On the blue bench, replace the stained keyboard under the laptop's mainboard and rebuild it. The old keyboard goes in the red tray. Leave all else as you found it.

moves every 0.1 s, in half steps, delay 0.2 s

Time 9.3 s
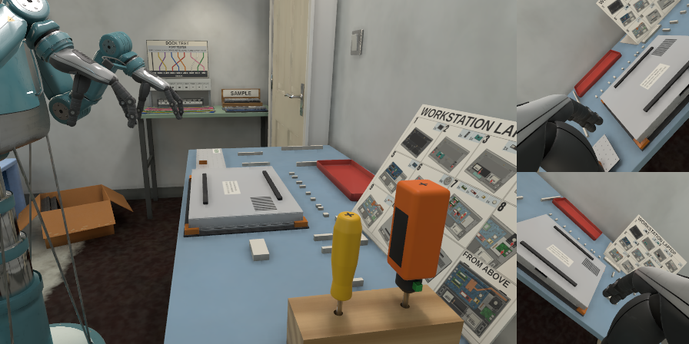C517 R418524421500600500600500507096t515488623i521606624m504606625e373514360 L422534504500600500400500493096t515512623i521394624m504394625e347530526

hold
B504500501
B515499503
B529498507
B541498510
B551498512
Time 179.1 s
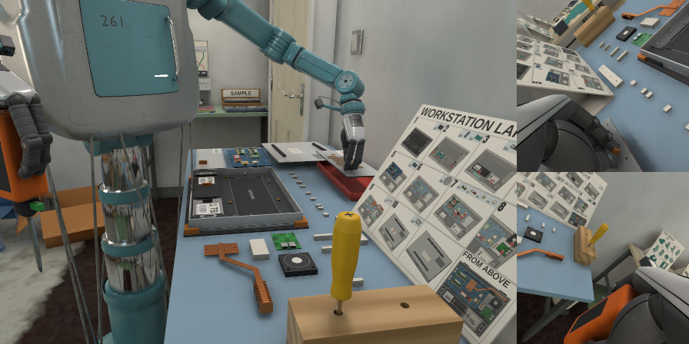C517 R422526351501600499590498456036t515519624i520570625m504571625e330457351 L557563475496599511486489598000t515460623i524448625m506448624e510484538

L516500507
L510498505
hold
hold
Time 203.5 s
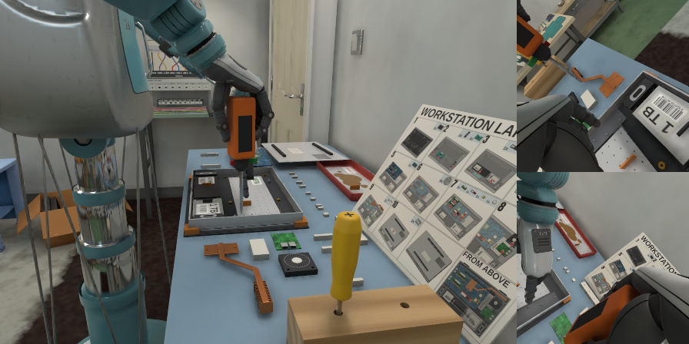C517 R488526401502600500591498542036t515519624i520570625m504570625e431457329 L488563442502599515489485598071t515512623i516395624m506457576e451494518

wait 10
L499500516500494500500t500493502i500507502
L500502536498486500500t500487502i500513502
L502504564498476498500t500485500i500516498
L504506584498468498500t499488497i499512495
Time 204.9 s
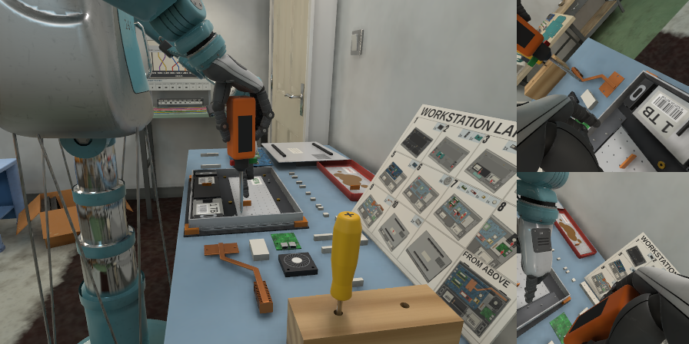C517 R488526401502600500591498542036t515519624i520570625m504570625e431457329 L488563443502599515487485598070t516512623i515396624m506457574e451494519

L504508596496464498500t499491492i499510488
L502508598496464498500t500489486i501510485
L504506598496462498500t501490485i501503492
L504506598498462498500t500495491i501503493
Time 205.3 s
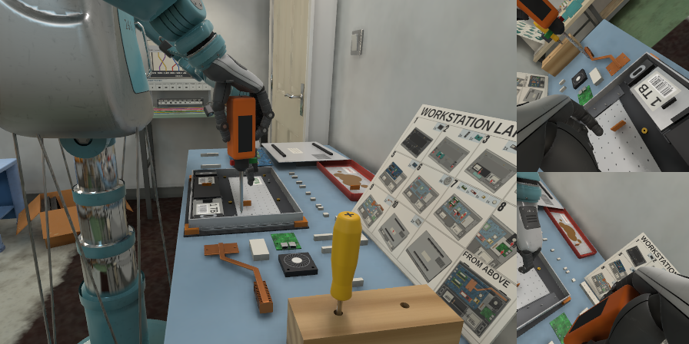C517 R488526401502600501591498542036t515519624i520570625m504570625e431457329 L488564460500599514467487593043t515494621i515415620m506457574e446497536

L504508598498462498500t499498498i499501500
L504508598498462498500t500493500i501508498m500500498e453498567
L502508598498462498500t500498500i500501500m500499500
L504506598496462498500t501493498i501506498m500500498
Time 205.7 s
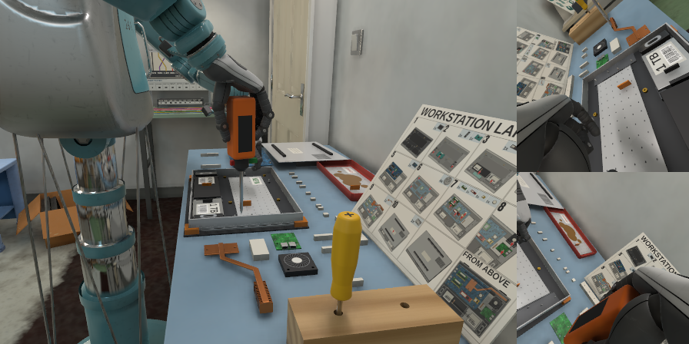C517 R488526401502600501591498542036t515519624i520570625m504570625e431457329 L489566480499599511442490581031t516485608i516422609m506457574e437499553

L504506598496462496500t500502498i499497499m500500501
L503506600498464496500i500498499
L502508598498464498500
L502508598498462498500m500500501
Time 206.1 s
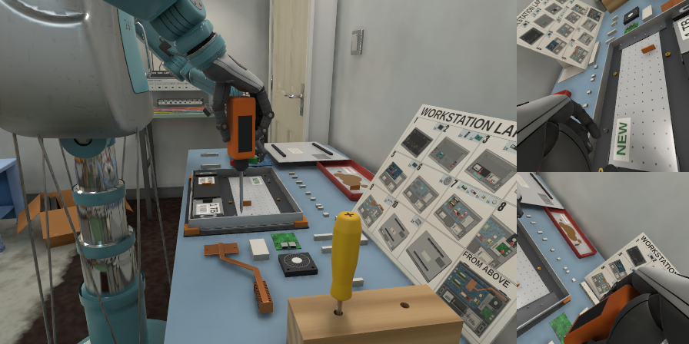C517 R488526401502600500591498542036t515519624i520570625m504570625e431457329 L490567501498600508422493562023t516480607i516426608m506456573e426498565

L504508598496462498500t500501500i500499500
L504506598496462498500
Rt500529492i500481495m500489496 L503506600498462498500e466486528
L504506598498462496500e468486524
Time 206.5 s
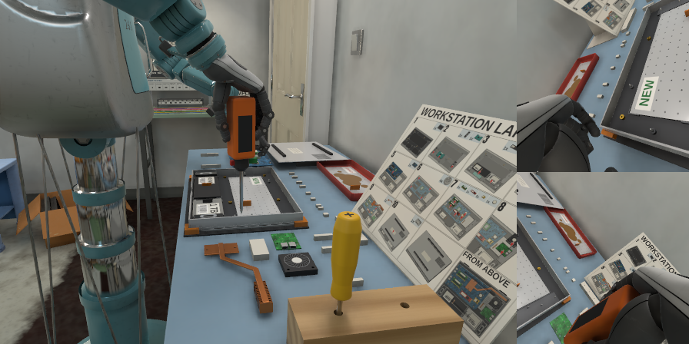C517 R488526401502600500591498542036t515519624i520570625m504570625e431457329 L490568521498600505408496539028t516483607i516423608m506457574e416496573

L504508598498462496500
L502508598498462498500
L501508600498462498500
Rt503529492 L502508592498464498500
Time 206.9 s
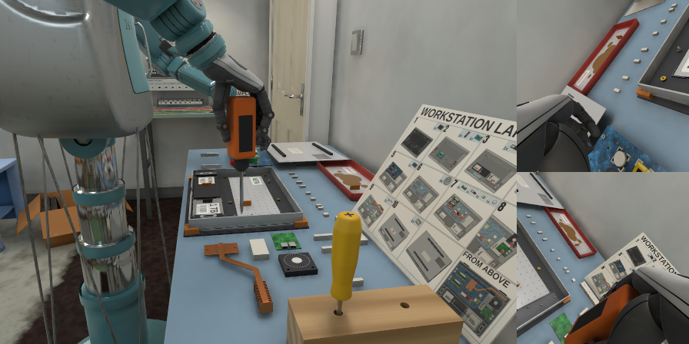C517 R488526401502600500591498542036t514519624i521570625m504570625e431457329 L491570542499600502401499512029t516483607i516423608m506457574e409493578

L502518568498474498500
L501526542498484498500
L501522520
L499512508
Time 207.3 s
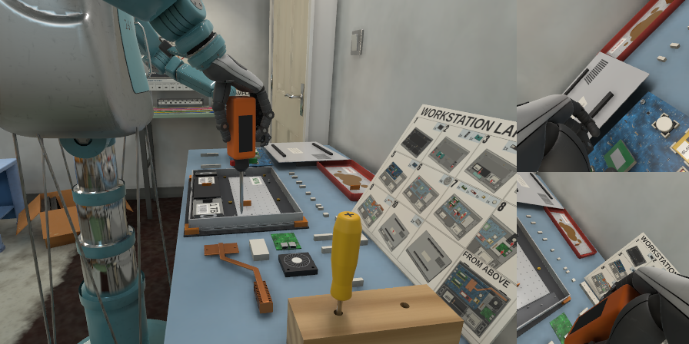C517 R488526401502600500591498542036t514519624i521570625m504570625e431457329 L492572561500600500401500488029t516483607i516423608m506457574e405493579

L500504502502498500500
hold
L500500498500500500500
Rt504530492
